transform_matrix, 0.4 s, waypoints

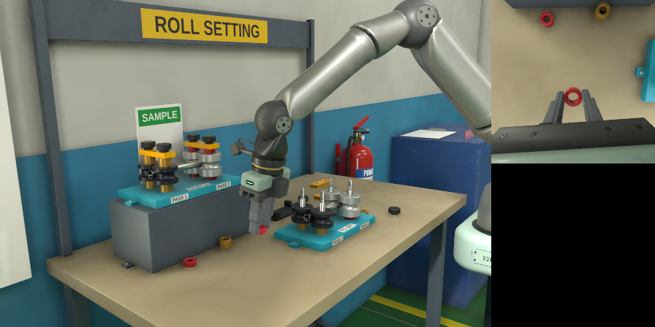R 481 -374 961, 2 -17 -98, -100 -9 -1, 29. Base. Camera 1135 193 1272, -72 -66 -20, -67 74 -3
matrix: 0.084 -0.996 0.023 0.481 -0.981 -0.087 -0.172 -0.374 0.173 -0.008 -0.985 0.961; gripper: 0.029
base: 0.000 0.000 0.000

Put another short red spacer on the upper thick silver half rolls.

matrix: 0.054 -0.998 0.013 0.368 -0.984 -0.055 -0.170 -0.375 0.171 -0.003 -0.985 0.992; gripper: 0.001
